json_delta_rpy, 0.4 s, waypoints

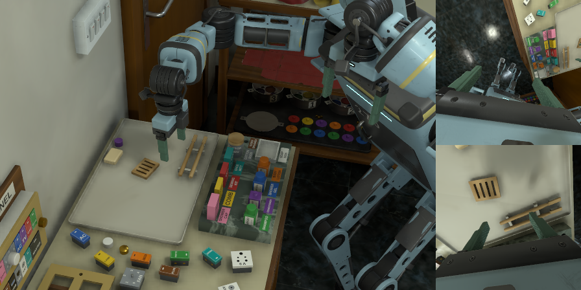R 584 -266 82, -4 4 -100, -82 -57 1, 86. L 399 159 434, 0 0 -100, 22 -98 1, 110. Base. Camera 1214 968 1255, -40 -65 -64, -86 51 3

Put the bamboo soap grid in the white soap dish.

{"right": {"position": {"x": 66.9, "y": -27.7, "z": -40.7}, "rotation": {"roll": -2.4, "pitch": -2.3, "yaw": -3.5}}, "left": {"position": {"x": 0.1, "y": 0.2, "z": -0.1}, "rotation": {"roll": 0.0, "pitch": 0.1, "yaw": -0.5}}, "base": {"forward": 0.0, "left": 0.1, "turn_left": 0.0}}
